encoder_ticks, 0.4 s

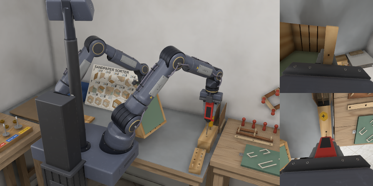R joints 19 29 -17 77 -10 65 -29, 456 -496 233, -2 0 -100, -1 -100 0, 42. L joints -50 55 -19 82 19 46 96, 454 -163 203, 2 -32 -95, 94 -31 12, 15. Torso joints 581. Base. Camera -960 -765 1019, 81 39 -43, 43 -90 0
2266,2376,1854,2923,1933,2793,1716,42,1481,2676,1830,2979,2268,2573,3137,15,581,0,0,2048

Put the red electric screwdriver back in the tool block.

2264,2373,1854,2925,1933,2793,1718,32,1409,2929,1725,2662,2247,2784,3456,0,582,0,0,2048
